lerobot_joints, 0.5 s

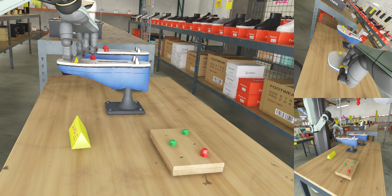R joints -54 -4 121 37 -103 -62, 183 349 158, -1 -1 -100, -62 78 0, 5, tips 22 37 129, 24 70 131, 8 52 89, -14 48 79. Torso joints 721. Base. Camera 932 64 297, -77 56 -29, 57 82 6
{"j1.pos": -53.6, "j2.pos": -4.1, "j3.pos": 121.1, "j4.pos": 36.8, "j5.pos": -103.1, "j6.pos": -61.6, "grip.pos": 4, "thumb_x.pos": 22.5, "thumb_y.pos": 37.5, "thumb_z.pos": 128.6, "index_x.pos": 24.5, "index_y.pos": 69.8, "index_z.pos": 131.4, "middle_x.pos": 7.7, "middle_y.pos": 52.4, "middle_z.pos": 89.3, "ring_x.pos": -13.6, "ring_y.pos": 48.4, "ring_z.pos": 79.4, "t1.pos": 721.2, "forward.pos": 0.0, "left.pos": 0.0, "turn_left.pos": 0.0}

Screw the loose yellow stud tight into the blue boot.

{"j1.pos": -62.6, "j2.pos": -15.7, "j3.pos": 131.5, "j4.pos": 13.6, "j5.pos": -81.4, "j6.pos": -20.4, "grip.pos": 0, "thumb_x.pos": 22.6, "thumb_y.pos": 43.7, "thumb_z.pos": 126.3, "index_x.pos": 25.4, "index_y.pos": 63.6, "index_z.pos": 127.9, "middle_x.pos": 7.8, "middle_y.pos": 52.5, "middle_z.pos": 82.6, "ring_x.pos": -13.6, "ring_y.pos": 48.4, "ring_z.pos": 73.6, "t1.pos": 721.1, "forward.pos": 0.0, "left.pos": 0.0, "turn_left.pos": 0.0}
